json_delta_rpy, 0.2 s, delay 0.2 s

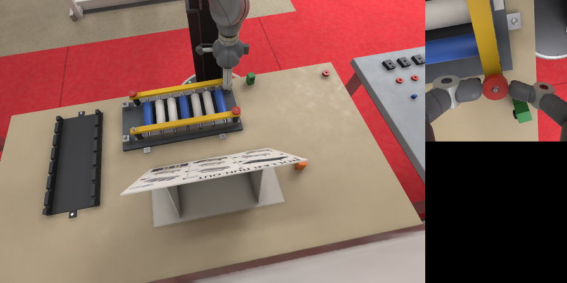R 413 15 943, -3 0 -100, -99 15 3, 27, tips 0 -27 158, 30 122 159, 0 23 160, -30 122 159. Base. Camera 988 -84 1594, -44 2 -90, 11 99 -3

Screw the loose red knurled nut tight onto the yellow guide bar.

{"arm": {"position": {"x": 0.9, "y": 1.2, "z": 0.4}, "rotation": {"roll": 0.0, "pitch": 0.1, "yaw": -22.5}, "grip": 0.06, "thumb": {"thumb_x": 0.0, "thumb_y": 1.5, "thumb_z": -0.5}, "index": {"index_x": 0.0, "index_y": -6.9, "index_z": 5.9}, "middle": {"middle_x": 0.0, "middle_y": -2.2, "middle_z": -0.9}, "ring": {"ring_x": 0.0, "ring_y": -6.8, "ring_z": 5.5}}}
